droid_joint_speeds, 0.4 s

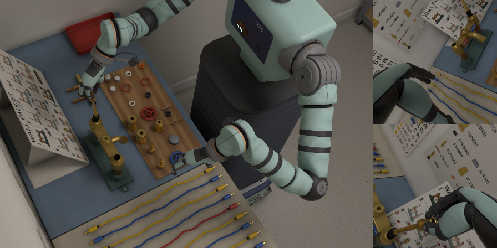R joints 56 13 -17 92 63 -121 57, 564 -66 291, 5 -6 -100, 93 35 3, 6, tips 13 29 104, 20 46 105, 5 50 105. L joints 22 49 -5 131 89 -114 60, 410 254 245, 0 0 -100, -94 34 0, 81, tips 13 10 103, 18 -89 104, 3 -90 105. Torso joints 343. Base. Camera 813 695 1458, -32 -40 -86, -86 50 9

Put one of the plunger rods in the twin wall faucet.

[-0.01, 0.00, -0.06, 0.03, -0.07, 0.01, 0.00, 1.00, 0.000, 0.000, 0.000, 0.000, 0.000, 0.000, 0.000, 0.000, 0.000, 0.00, 0.00, 0.00, 0.00, 0.00, 0.00, 0.00, 0.00, 0.000, 0.000, 0.000, 0.000, 0.000, 0.000, 0.000, 0.000, 0.000, 0.000, 0.000, 0.000, 0.000]
